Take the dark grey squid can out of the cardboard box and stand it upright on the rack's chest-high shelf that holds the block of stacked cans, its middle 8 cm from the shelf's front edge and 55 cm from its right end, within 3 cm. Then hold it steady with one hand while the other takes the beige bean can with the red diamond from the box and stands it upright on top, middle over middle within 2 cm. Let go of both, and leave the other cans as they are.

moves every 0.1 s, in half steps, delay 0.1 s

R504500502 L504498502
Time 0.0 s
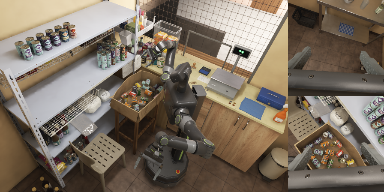C545 R517767625439579506468468589110e583756679 L517775373461573444411485543110e607762408

R502496503e500496500 L504494502e500494500
R501486502e500486500 L504484502e500488500
R503472501e500472500 L503472501e500474500
R504460502e502460499 L503460501e501456502
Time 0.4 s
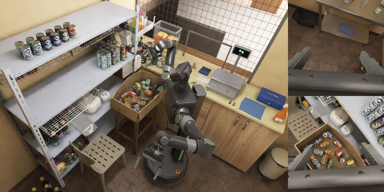C545 R516765625439579506468468589110e584754679 L517773373461573444411485543110e607760408

R504450502e513448491 L504450502e505436511
R501446502e524442485 L504444502e506424517
R504452502e513450491 L504450502e502440511
R504458502e500458500 L504458502e501456502
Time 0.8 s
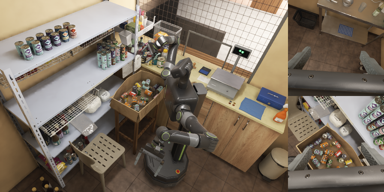C545 R517754625439579506468468589110e587743677 L517762372461573443411485543110e608747410

R501462502e495462503 L501460502e499462498
R500462500e497460502 L501460502e500460500
R501458502e502458499 L502456503e501456502
R504458502e500460500 L504456502e500460500
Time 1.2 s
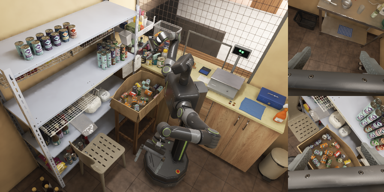C545 R516745625439579506468468589110e587734677 L517753372461573444411485543110e608738410

R504460502e495462503 L504458502e499462498
R504458502e498458501 L504458502e500458500
R502458503e500458500 L504458502e500458500
R501466502e487466506 L504464502e498472494
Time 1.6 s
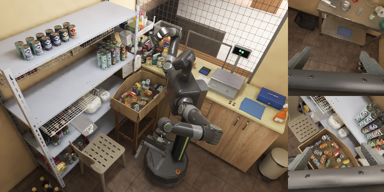C545 R517736625439579506468468589110e587725677 L517744373461573444411485543110e608729410

R501478502e474480515 L503476501e494496483
L501490502
hold
R505498504
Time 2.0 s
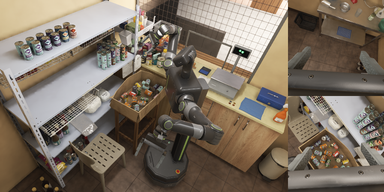C545 R516732625439579506468468589110e583720679 L517740372461573444411485543110e607726408

hold
hold
hold
R497500502
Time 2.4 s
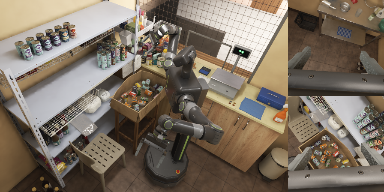C545 R517732625439579506468468589110e584720679 L517740373461573444411485543110e607725408

R489502505497502499500
R480506506496506500500
R468510509493510500500
R458514513490512499500
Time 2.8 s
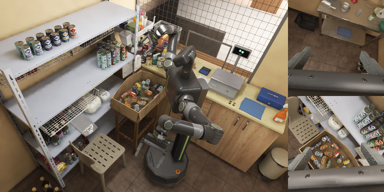C545 R513733625439579506471470591110e581720679 L517740373461573444411485543110e607725408

R447520517487514499500
R436528520487518499500
R427540523484522498500
R425550527483526499500
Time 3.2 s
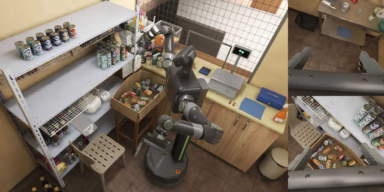C545 R499738629441581506482480596110e571722681 L517740373461573444411485543110e607725408

R421564532482530497500 L506498501
R421580536482534497500e452546510
R426596543480538499500e441566516
R432612549479540497500 L507500503
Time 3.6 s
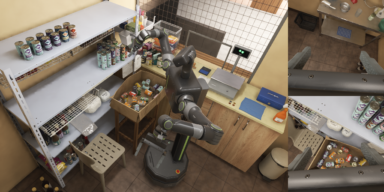C545 R481754635445583507505495600110e558731683 L517740372461573444411485543110e607726408

R441628557481544496500
R457642563483546496500
R474654567485548495500
R496660572487550494500
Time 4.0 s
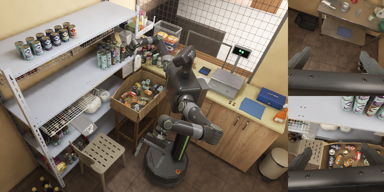C545 R468784647452587512538508592110e550749686 L517740373461573444411485543110e607726408

R516664573490552495500
R536662574494552494500
R557658573497550492500
R572652570500548493500
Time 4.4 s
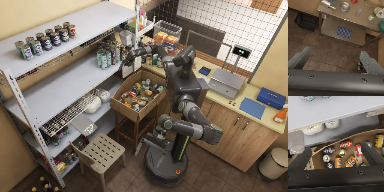C545 R471821663463590522571511570110e554770687 L517740373461573444411485543110e607726408

R586640566503544493500
R594626561504542495500
R598610553507538496500
R596594545508532495500
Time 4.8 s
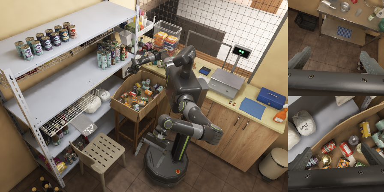C545 R490851677477591534590507543110e567787686 L517740373461573444411485543110e607726408

R591576539507528493500
R583560532507524496500
R568546525505518497500
R552534519503512498500
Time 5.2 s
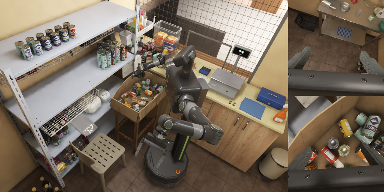C545 R508867686488590542597502524110e580795683 L517740373461573444411485543110e607726408

R535520511503508498500
R518508505
hold
hold
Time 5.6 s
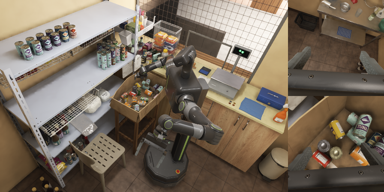C545 R514871688491589545598500519110e585797682 L517740373461573444411485543110e607726408

R499502498500494500462
R497508499501486502500
R495514503502478503500
R492518503504472502500
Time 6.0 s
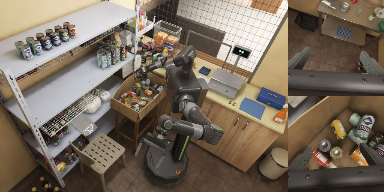C545 R514873688487589544596501526099e586798682 L517740373461573444411485543110e607726408

R491520501504468502500
R491522501502466503500
R491522501503464505500
R491522501503464505500
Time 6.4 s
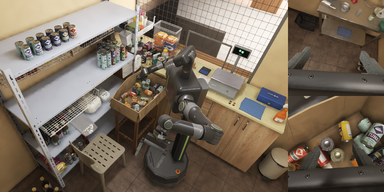C545 R511877688475587542587501549072e590800680 L517740373461573444411485543110e607726408

R491522501504464502500
R490522499504464502500
R490524499503466505500
R490524499503466505500
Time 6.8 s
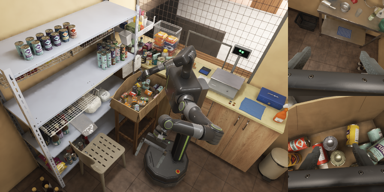C545 R509883688462585535570502571072e594803678 L517740373461573444411485543110e607726408

R492522498502464503500
R493522500502464503500
R493522500505464504500
R492524498505466504500
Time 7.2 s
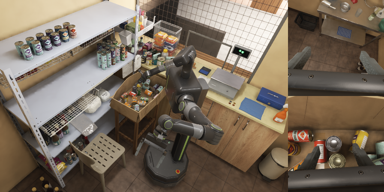C545 R506889688450583524545501589072e596806676 L517740373461573444411485543110e607726408

R488534500502472503500
R485542503501476502500
R487538501501486502500
R491530501
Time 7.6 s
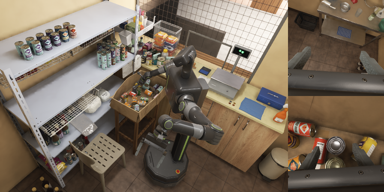C545 R503897688445582516529500596072e594812672 L517740373461573444411485543110e607726408

R497516502
R500504500
hold
hold
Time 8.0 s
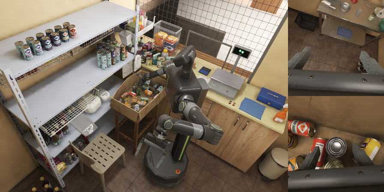C545 R502899688445582516529500596072e593814670 L517740373461573444411485543110e607726408

hold
hold
R502498503
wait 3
R498514501
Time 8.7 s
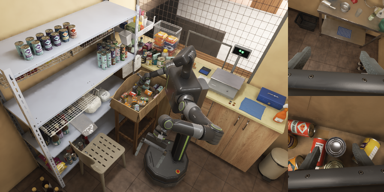C545 R502899688445582516529500596072e593814671 L517740373461573444411485543110e607726408

R491528501
R487536501
R486538504
R489532505
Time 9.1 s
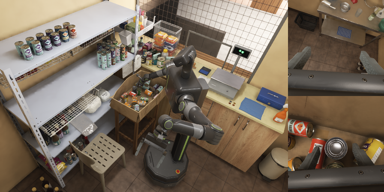C545 R500905688445582516529500596072e590819667 L517740373461573444411485543110e607726408

R494524502
R498512501
hold
hold
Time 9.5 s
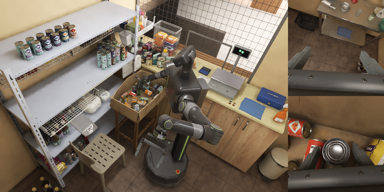C545 R498910689445582516529500596072e586823664 L517740373461573444411485543110e607726408

R503498501500498500460
R503498501500498500460
R501500502500500500460
hold
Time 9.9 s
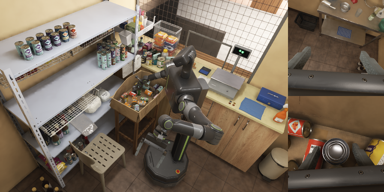C545 R498910689445582516528500596072e586823664 L517740373461573444411485543110e607726408

R503500501500500500460
R503498501500500500460
R503498501500500500490
R500498500500500500490
R500498500500500500490
hold
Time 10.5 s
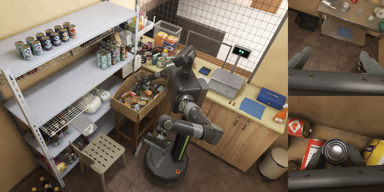C545 R498910689445582516528500596052e586823664 L517740373461573444411485543110e607726408

hold
hold
hold
R503500501
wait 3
R503486501 L496518505504504500500
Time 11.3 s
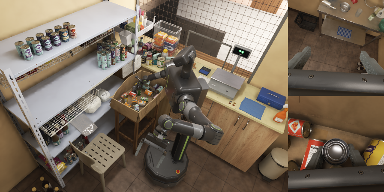C545 R498910689445582516528500596052e586823664 L517740373461573444411485543110e607726408

R503472501 L487540509510506501500
R500458500 L478564510514510500500e479552475
R500446500 L470582512519514500500e477556475
R502438499 L466592517522516498500
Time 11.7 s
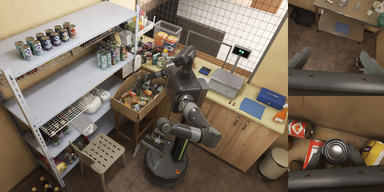C545 R498905689445582516528500596052e588820667 L514748374459576450413482546110e605733405

R502432499 L464596526522518498500
R499428498 L462596534521522499500
R496426498501498497500 L464592540519524500500
R492428491500494496500 L464590544519526500500
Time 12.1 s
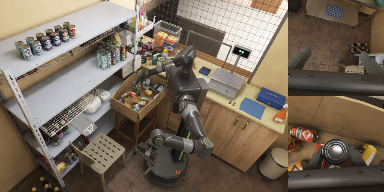C545 R498890689445582516528500596052e591808675 L504769379454584470420475554110e598750400

R483428485500492496500 L462588548519526500500
R474430479500494496500 L461586554517528501500
R468434473500494496500 L461584558516530502500
R466436470500494496500 L464582562517530504500
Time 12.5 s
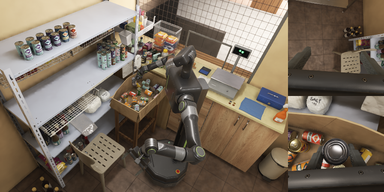C545 R495875686448584514524499597052e587794684 L495789390450586492432467566110e591768399

R465438468501494497500 L466578565515530505500
R462440467501494497500 L468574568513532506500
R462440467501494497500 L467570571513532509500
R461442466 L466566577513532509500
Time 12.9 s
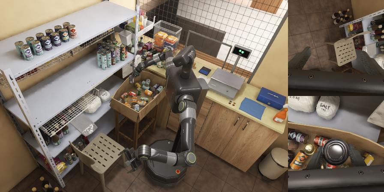C545 R486861678450586512519498598052e579784687 L486808404448584514451457575110e583787403

R460442464500496500500 L465564579512532511500
R460442464500494500500 L467558581511532514500
R461442466500494500500 L470554583510532515500
R461442466501496502500 L470548586508532516500
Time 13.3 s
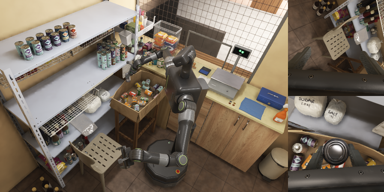C545 R477849670451586510516497599052e571780688 L477822422447577535474446580110e575804412

R460442464501496502500 L470544586509530518500
R460442464498496501500 L471538588507530519500
R460442464498494501500 L469534589509528521500
R460442464499494503500 L470528591507528522500
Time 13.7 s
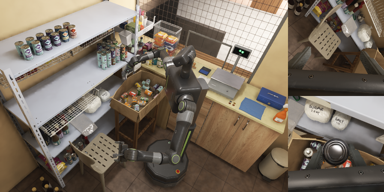C545 R468836662450586509512497599052e562782687 L470833441448568552502440580110e568817423

R458442465499496503500 L473524591505528523500
R457442466499496503500 L472518594506526525500
R456442469499494503500 L472514594506524525500
R453444468499494503500 L474508593505524526500
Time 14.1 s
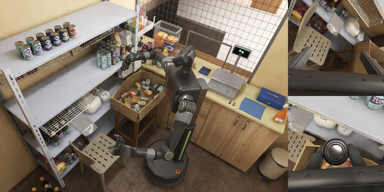C545 R458824655449586506509498600052e552787683 L462838462449556566529439574110e560826437

R452448469499496503500 L474502593504524528500
R446450471500496504500 L475496594504524528500
R442454473502494503500 L478490595504522528500
R438460478502494503500 L478484595504520528500
